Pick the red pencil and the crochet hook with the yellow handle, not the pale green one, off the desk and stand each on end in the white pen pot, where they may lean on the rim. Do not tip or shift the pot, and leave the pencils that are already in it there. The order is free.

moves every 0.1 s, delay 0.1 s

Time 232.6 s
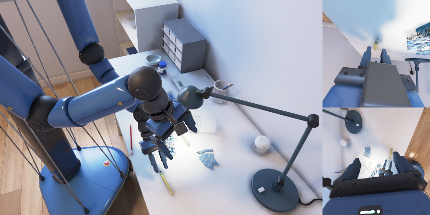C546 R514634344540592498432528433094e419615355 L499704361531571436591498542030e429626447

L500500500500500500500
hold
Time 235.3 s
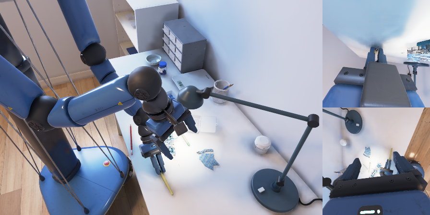C546 R514634344540592498432528433094e419615355 L498709361531571437590500544012e431625445

hold
L500498500
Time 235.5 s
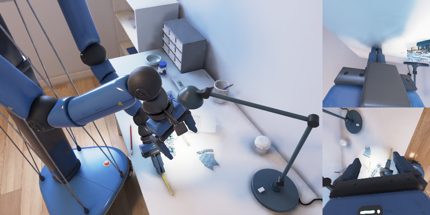C546 R514634344540592498432528433094e419615355 L499709361531571437590500544006e431625445

L500492500
L500485500
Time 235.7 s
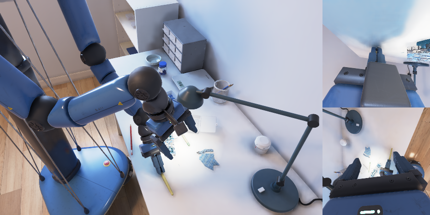C546 R514634344540592498432528433094e419615355 L499708361531571437590500544006e431625445

L500479500
L499479500
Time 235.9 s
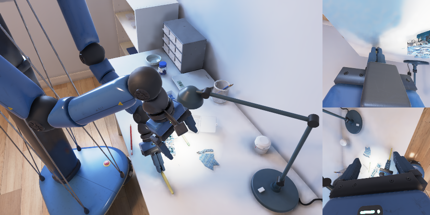C546 R514634344540592498432528433094e419615355 L499704361531571437590500544006e429626447

L500488500
L500497500
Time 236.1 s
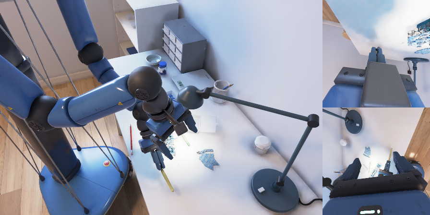C546 R514634344540592498432528433094e419615355 L499701361532571437590500544006e427626449

hold
hold
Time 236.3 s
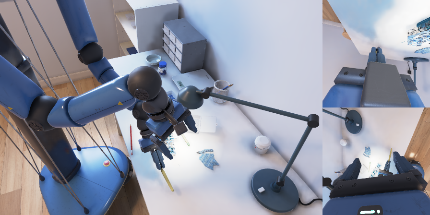C546 R514634344540592498432528433094e419615355 L499700362531571437590500544006e427626449

L505494509503503496500
L512487520506507491500
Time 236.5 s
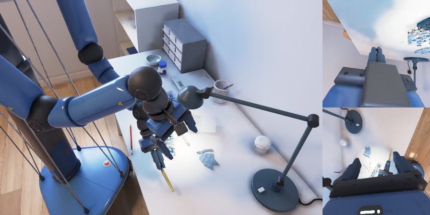C546 R514634344540592498432528433094e419615355 L499700361531571437590500544006e427626449

L518482531510511486500
L523480540514514482500
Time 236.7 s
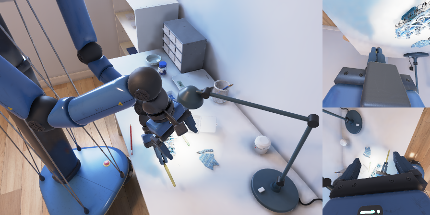C546 R514634344540592498432528433094e419615355 L501697365533571438592492540006e426627451

L528479546517515480500
L531480550520516480500
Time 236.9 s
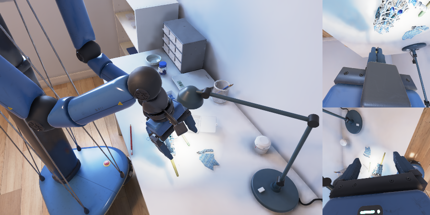C546 R514634344540592498432528433094e419615355 L508692377537573443593472524006e424627454

L532481551522516481500
L532481552522515483500
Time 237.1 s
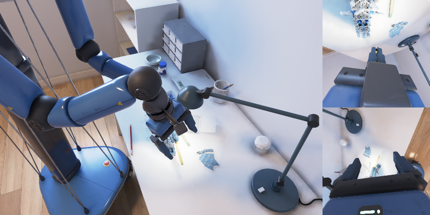C546 R514634344540592498432528433094e419615355 L515687388542575450589455507006e422627456

L533480551522515484500
L534479550523515485500
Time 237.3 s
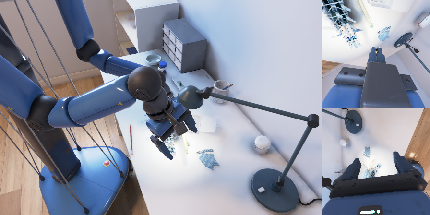C546 R514634344540592498432528433094e419615355 L520684397545577455584447493006e422627457

L535478550523514486500
L534478550523513487500
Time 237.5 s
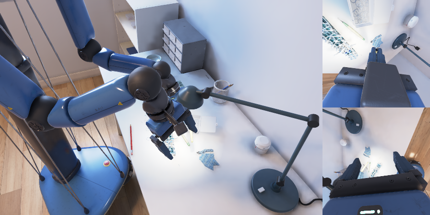C546 R514634344540592498432528433094e419615355 L530678410551579465573439470006e424627457

L534477549524513489500
L534477549525514491500
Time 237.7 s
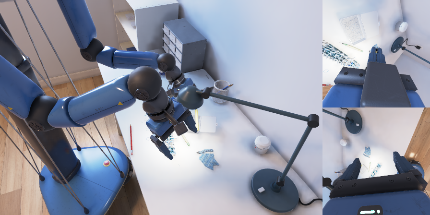C546 R514634344540592498432528433094e419615355 L535675419554579471566439456006e427627457

L535477550526514493500
L534478550527514494500
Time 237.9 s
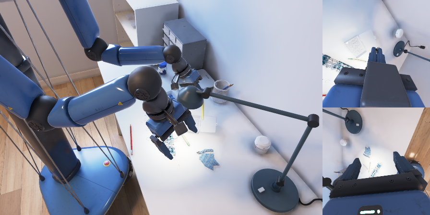C546 R514634344540592498432528433094e419615355 L545668432558580482553447434006e431626457

L534478550528515496500
L535479549528515498500
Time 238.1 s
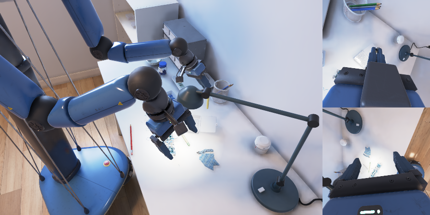C546 R514634344540592498432528433094e419615355 L550665441559580490546456423006e437625458

L537480548527515499500
L539482545525515498500
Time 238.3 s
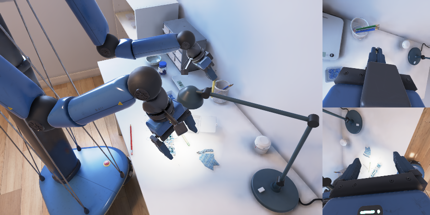C546 R514634344540592498432528433094e419615355 L560659454560580502532478408006e444623458

L540486538521514497500
L538490530516512496500
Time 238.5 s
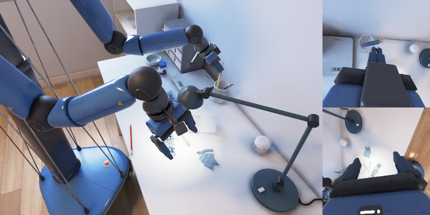C546 R514634344540592498432528433094e419615355 L569655464562578509521495402006e452620460

L531494520510509495500
L522497512505506495500
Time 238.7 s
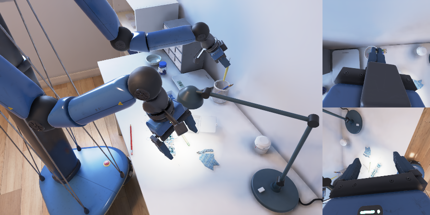C546 R514634344540592498432528433094e419615355 L576654469565576512514503401006e458617461

L511499505502503497500
hold
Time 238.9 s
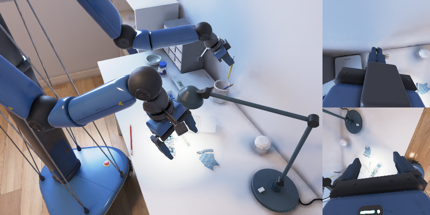C546 R514634344540592498432528433094e419615355 L582653472568572512509507401006e461615462

hold
hold
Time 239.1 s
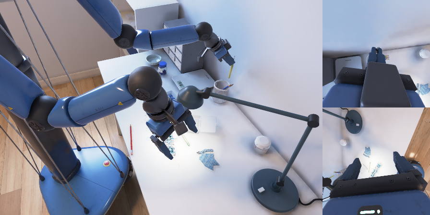C546 R514634344540592498432528433094e419615355 L582653472568572512509507401006e462615463

hold
L500512500499501502500
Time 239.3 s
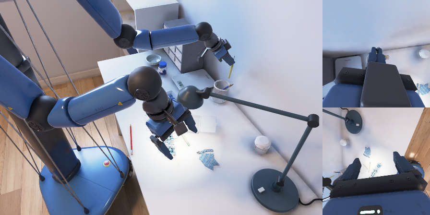C546 R514634344540592498432528433094e419615355 L582653472568572512509507401006e462615463

L499524500499502504500
L499530501500502503500
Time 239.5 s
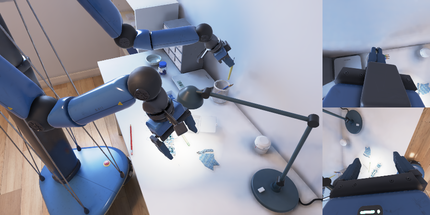C546 R514634344540592498432528433094e419615355 L582657472567574510508507401006e462614463

L500532502
L499534503
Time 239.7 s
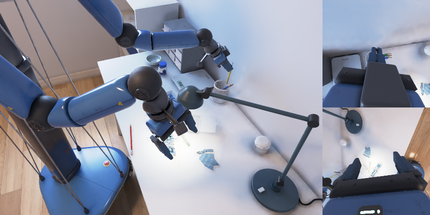C546 R514634344540592498432528433094e419615355 L582662472566575510507507400006e463614463

L498534503
L499532502
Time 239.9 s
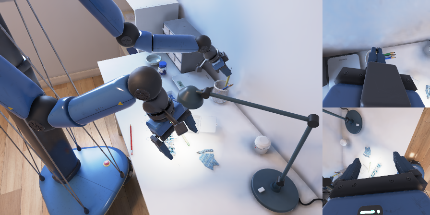C546 R514634344540592498432528433094e419615355 L582672473566575510506507400006e464613463

L499529502
L499523502
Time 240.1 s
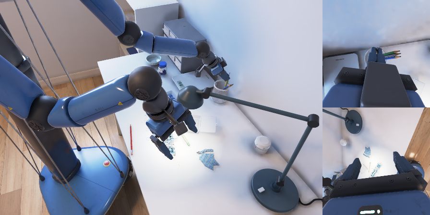C546 R514634344540592498432528433094e419615355 L581679473566575510507507400006e466612464

L499516502500500501516
L500507501
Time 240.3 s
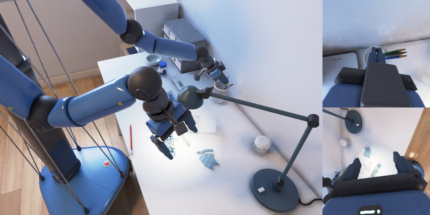C546 R514634344540592498432528433094e419615355 L581683474566575510507507400006e468610464

L499502500
hold
